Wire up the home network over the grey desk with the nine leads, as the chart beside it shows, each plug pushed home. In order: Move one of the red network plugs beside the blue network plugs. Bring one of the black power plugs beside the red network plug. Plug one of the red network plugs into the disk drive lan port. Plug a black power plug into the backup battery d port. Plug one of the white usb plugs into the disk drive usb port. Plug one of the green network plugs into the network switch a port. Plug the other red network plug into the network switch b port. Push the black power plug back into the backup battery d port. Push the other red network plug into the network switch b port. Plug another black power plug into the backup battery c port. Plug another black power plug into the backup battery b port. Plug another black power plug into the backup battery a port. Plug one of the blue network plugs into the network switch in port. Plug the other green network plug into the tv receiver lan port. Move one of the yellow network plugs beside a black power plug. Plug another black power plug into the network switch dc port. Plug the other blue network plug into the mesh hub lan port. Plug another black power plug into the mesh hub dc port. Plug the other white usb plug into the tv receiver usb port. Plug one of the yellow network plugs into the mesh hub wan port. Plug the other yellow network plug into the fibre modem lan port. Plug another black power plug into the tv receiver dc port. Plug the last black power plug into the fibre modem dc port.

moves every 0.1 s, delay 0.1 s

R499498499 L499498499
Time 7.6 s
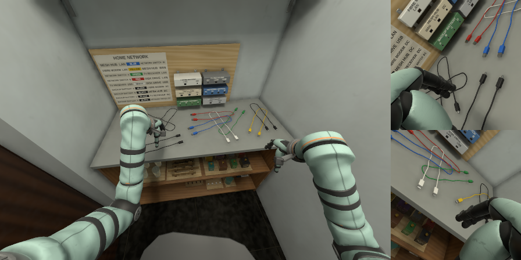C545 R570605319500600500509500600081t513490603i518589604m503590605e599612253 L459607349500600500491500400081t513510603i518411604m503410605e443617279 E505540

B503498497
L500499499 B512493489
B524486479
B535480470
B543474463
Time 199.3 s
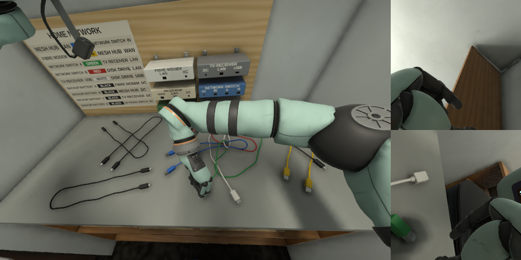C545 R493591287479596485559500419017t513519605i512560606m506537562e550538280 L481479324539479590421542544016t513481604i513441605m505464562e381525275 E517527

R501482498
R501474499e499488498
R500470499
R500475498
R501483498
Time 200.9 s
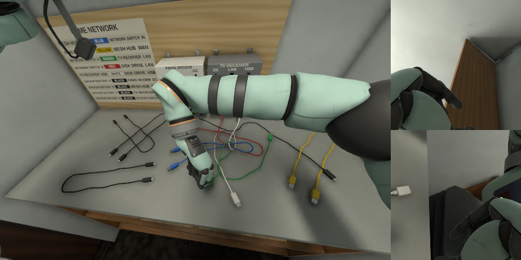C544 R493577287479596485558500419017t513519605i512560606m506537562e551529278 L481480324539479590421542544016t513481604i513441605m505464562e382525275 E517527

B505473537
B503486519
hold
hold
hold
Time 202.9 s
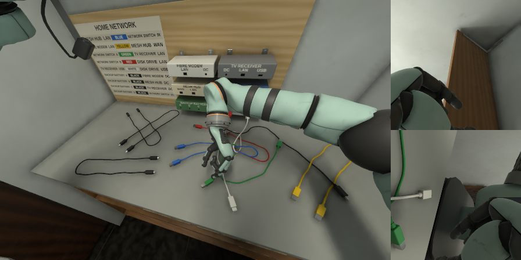C544 R502584296443574464553500415017t513519605i512560606m506537562e564543280 L481479324539479590421542544016t513481604i513441605m505464562e381525275 E517527

R501518499499501502500
R501508498
hold
hold
hold
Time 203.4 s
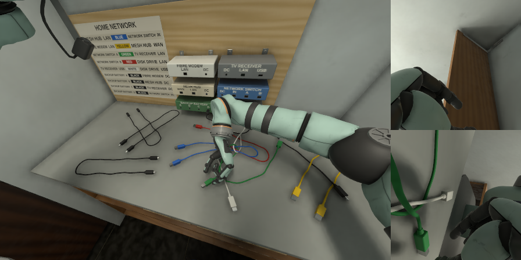C544 R503593296437568462552500415017t513519605i512560606m506537562e565550280 L481479324539479590421542544016t513481604i513441605m505464562e381525275 E517527

R500505498
R500511498
R500514498
R500515498
R501512498
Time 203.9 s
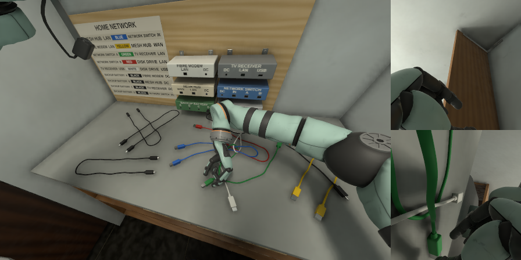C544 R502598296437568462552500415017t513519605i512560606m506537562e564553280 L481479324539479590421542544016t513481604i513441605m505464562e381525275 E517527

R501508498
hold
R501500498
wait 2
Rt500503500i500495500
R501498499t500505500i500492500
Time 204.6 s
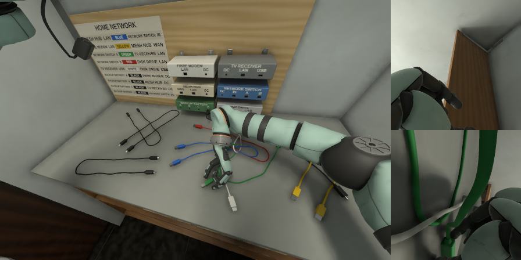C544 R503602296437568462552500415017t512519605i512560606m506537562e564555280 L481479324539479590421542544016t513481604i513441605m505464562e381525275 E517527

Rt501505500
R500498498t500505500i501492499
Rt500504500i501492500
Rt500505500
Rt500505500i501493500
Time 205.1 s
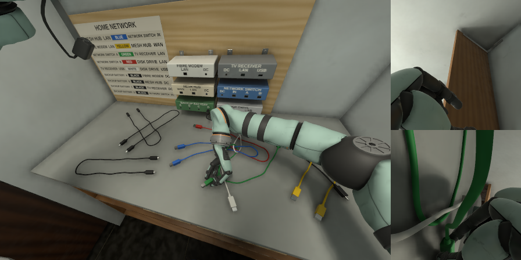C544 R503602296437568462552500415005t513526605i513549606m506537562e564555280 L481479324539479590421542544016t513481604i513441605m505464562e381525275 E517527

R501497498t500504499i501495498
R501489498t501507497i502491496m500500498
R501480499500502500500t501512495i502489495m500500497
R503473501504508499500t502514495i502491496
R506470502508516498500t502513496i501493496m500500497
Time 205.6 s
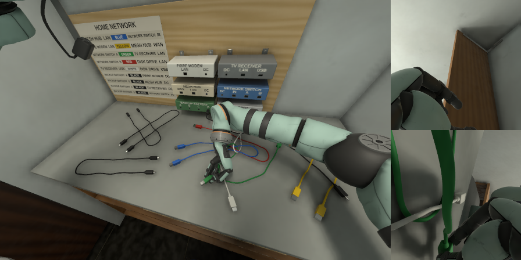C544 R503597296437568463551500414003t512524605i514544606m506537560e565553279 L481479324539479590421542544016t513481604i513441605m505464562e381525274 E517527

R509473504512523498500
R510476507514527498500t502514496m500500497e539507487
R509477508515529496500
R508479508515529495500
R508480508515528494500t502511497i502489496m500500498
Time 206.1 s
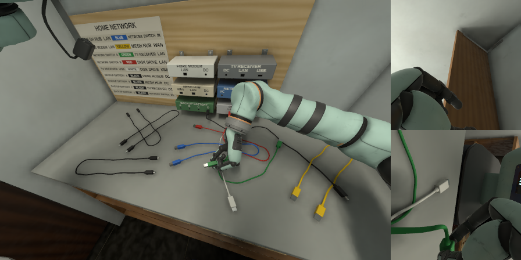C544 R506584302435576510510521403002t513527604i514547605m506537556e585553274 L481480324539479590421542544016t513481604i513441605m505464562e380525275 E517527

R509480509515527493500
R510481510515526493500
R511483512515526491500m500500498
R511484513514526490500
R510485513514525489500
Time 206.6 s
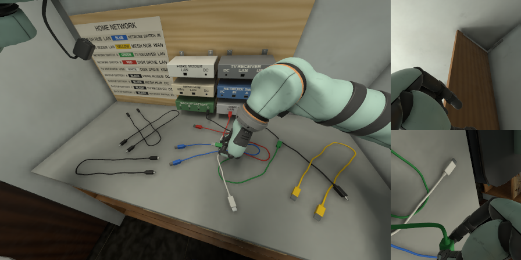C544 R512574310465572560468551420002t513527604i514547606m506537554e594546269 L481480325539479590421542544016t513481604i513441605m505464562e380525275 E517527

R510486513514524487500
R511485514513524487500
R511485515513524486500
R511486515512524484500
R511488515510523483500
